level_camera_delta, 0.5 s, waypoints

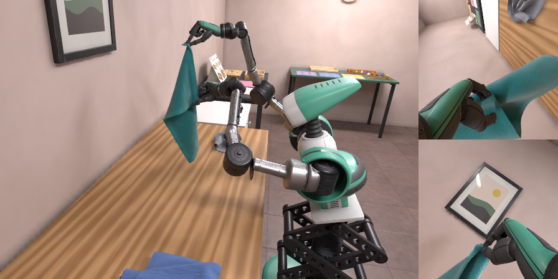R -77 127 1356, -74 67 -1, -67 -74 -1, 0, tips 14 37 125, 17 51 126, 7 45 63, -10 43 56, -22 41 51. L -48 378 1334, -91 42 2, -3 -1 -100, 24, tips 15 -27 124, 24 -66 125, 6 -67 125, -10 -40 66, -22 -39 59. Base. Camera 1540, 1 39 92, 100 -3 0

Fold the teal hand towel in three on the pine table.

R500500500t502520493i503480491m500500500r500500500l501499501 L500500500500500500485t500493500i500509500m500509500r500500500l500500500 B500500500
